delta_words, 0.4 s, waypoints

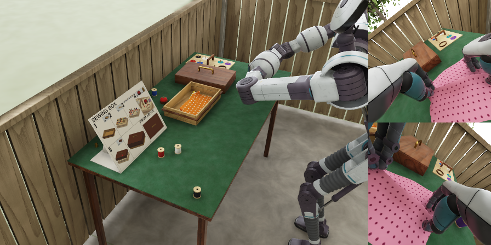R 558 1138 2137, 0 100 0, -84 0 54, 38, tips 22 25 154, 30 82 155, 6 84 155. L 465 1067 1985, 0 100 0, 85 0 -52, 0, tips 21 -53 153, 31 -64 155, 5 -61 154. Base. Camera 1158, 0 58 81, 100 -1 0

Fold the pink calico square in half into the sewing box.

R down 4 tipaway 0 close 8t500500500i500491500m500492500 L right 0t503480492i498513494m501507496
